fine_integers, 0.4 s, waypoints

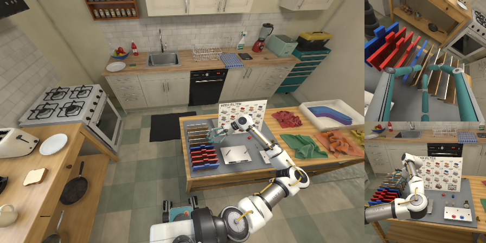R 530 -277 153, 0 70 -71, 100 1 0, 24, tips 0 -19 199, 16 9 200, -15 9 200. Base. Camera 93 -20 992, 60 -6 -80, -11 -99 -1
53033,-27723,15339,-17555,-17686,-7265,2361,0,-1854,19945,1583,909,19979,-1547,885,19980,0,0,0

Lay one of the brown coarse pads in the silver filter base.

52837,-26770,11500,-17564,-17698,-7262,2346,0,-1706,19944,1430,806,19982,-1396,780,19982,0,-3,0
